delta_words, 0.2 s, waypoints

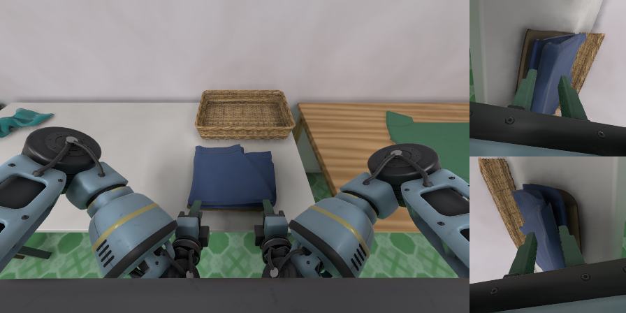R 92 470 193, 0 49 87, 0 87 -49, 32. L -107 470 191, 0 49 87, 1 -87 49, 32. Base. Head 0 50. Camera 544, 0 77 64, 100 0 0

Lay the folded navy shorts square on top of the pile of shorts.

R right 0 L right 0 tipaway 0 B500500500
